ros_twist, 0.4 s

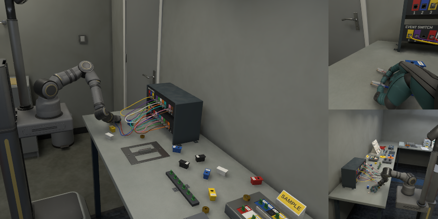R 441 -22 -2, 5 68 -73, 100 -7 0, 1, tips 15 28 90, 16 47 92, 5 36 57. Base. Camera -10 -1533 706, 44 82 -36, 89 -46 5

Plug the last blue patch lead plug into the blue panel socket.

twist: {linear: {x: 0.000, y: 0.000, z: 0.012}, angular: {x: 0.00, y: 0.00, z: 0.00}}
gripper: {position: 0.000}
thumb: {thumb_x: 0.000, thumb_y: -0.005, thumb_z: 0.003}
index: {index_x: 0.000, index_y: 0.004, index_z: 0.002}
middle: {middle_x: 0.000, middle_y: 0.000, middle_z: -0.007}
cmd_vel: {linear: {x: 0.000, y: 0.000}, angular: {z: 0.000}}
